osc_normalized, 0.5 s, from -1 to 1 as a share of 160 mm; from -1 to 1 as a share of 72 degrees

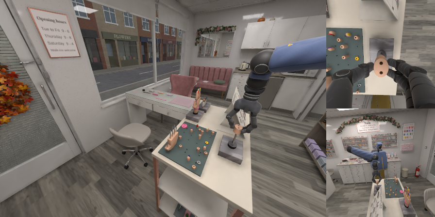R 754 -206 1025, 0 1 -100, -29 -96 -1, 31, tips 0 -27 177, 15 26 178, -15 26 178. Camera 142 26 1412, 83 30 -47, 34 -94 -1

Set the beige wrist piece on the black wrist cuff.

[0.000, -0.009, -0.025, 0.000, 0.000, 0.000, 0.79, 0.000, 0.000, 0.000, 0.000, 0.000, 0.000, 0.000, 0.000, 0.000]
